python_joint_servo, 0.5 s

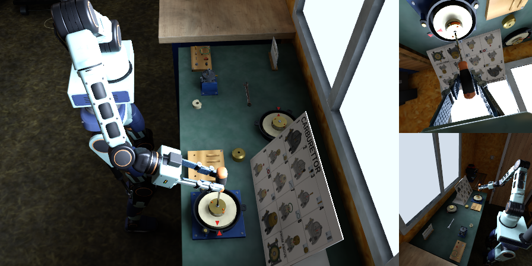R joints 92 41 13 105 79 53 40, 345 -504 218, 88 -9 -47, 10 100 -1, 32. Torso joints 442. Camera 252 -1069 1160, 6 62 -78, 99 -10 -1
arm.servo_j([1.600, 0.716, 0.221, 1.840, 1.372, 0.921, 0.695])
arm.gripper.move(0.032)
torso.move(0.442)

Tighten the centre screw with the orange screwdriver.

arm.servo_j([1.583, 0.591, 0.286, 2.133, 1.958, 0.711, 0.394])
arm.gripper.move(0.020)
